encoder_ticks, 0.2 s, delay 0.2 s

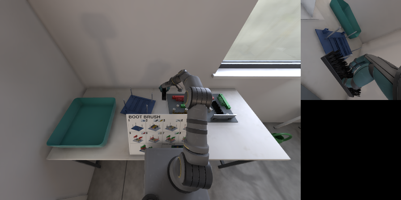R joints 7 48 0 67 44 60 -119, 613 42 159, 26 -2 -97, 8 100 0, 25, tips 13 21 104, 20 59 105, 5 59 105. Torso joints 580. Base. Head 0 50. Camera 17 159 748, 64 0 -77, 0 -100 0
2128,2600,2052,2814,2553,2729,695,25,13,21,104,20,59,105,5,59,105,580,0,0,2048,2048,2616

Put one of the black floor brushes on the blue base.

2001,2514,2059,2879,2536,2625,863,10,13,34,101,19,51,103,5,53,103,580,0,0,2048,2047,2616
